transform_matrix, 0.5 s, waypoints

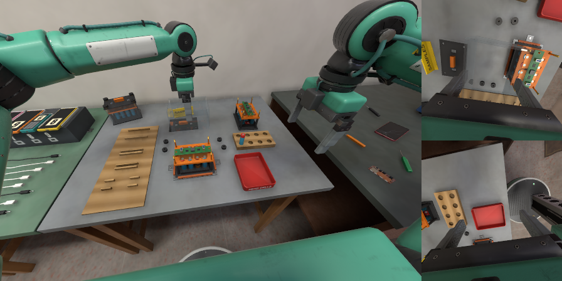R 372 -297 215, -1 0 -100, -100 0 1, 110. L 584 3 177, 0 0 -100, -100 0 0, 94. Base. Head -8 45. Camera 136 -14 457, 70 -10 -71, -14 -99 0
right matrix: 0.001 -1.000 -0.005 0.372 -1.000 -0.001 -0.004 -0.297 0.004 0.005 -1.000 0.215; gripper: 0.110
left matrix: 0.001 -1.000 -0.004 0.584 -1.000 -0.001 0.003 0.003 -0.003 0.004 -1.000 0.177; gripper: 0.094
base: 0.000 0.000 0.000
head: -0.144 0.779

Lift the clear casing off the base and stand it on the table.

right matrix: 0.001 -1.000 -0.005 0.372 -1.000 -0.001 -0.004 -0.296 0.004 0.005 -1.000 0.215
left matrix: -0.006 -1.000 0.003 0.604 -1.000 0.006 0.000 0.002 0.000 -0.003 -1.000 0.073; gripper: 0.088
head: -0.142 0.779
